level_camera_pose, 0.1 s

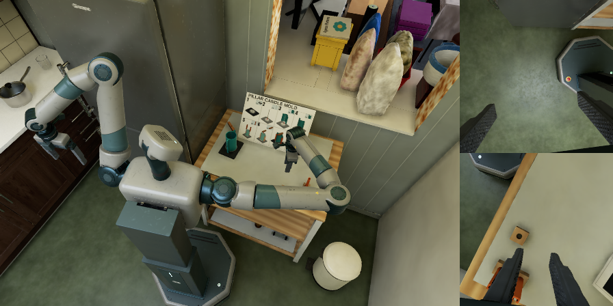R 279 1257 822, 0 100 1, 5 -1 100, 42. L -734 1023 721, 0 100 1, 98 0 -22, 128. Base. Camera 1445, -2 81 59, 100 2 0
R570814455500600501505499600042 L316756430500600501598500478128 B500500500

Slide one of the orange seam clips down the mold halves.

R583816444500600500523500597042
